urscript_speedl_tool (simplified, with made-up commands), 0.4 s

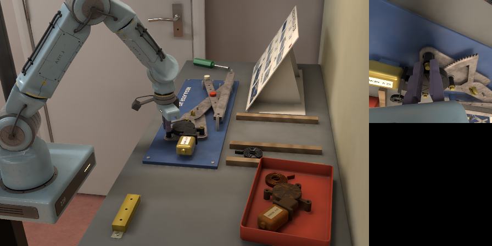R -86 673 1301, 0 100 0, -38 0 92, 12. Base. Camera 727, -2 46 89, 100 4 0

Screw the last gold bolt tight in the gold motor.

speedl(in_tool([0.006, -0.012, 0.000, 0.00, 0.00, -1.75]), a=5)
rq_move(211)
set_base([0.000, 0.000, 0.000])
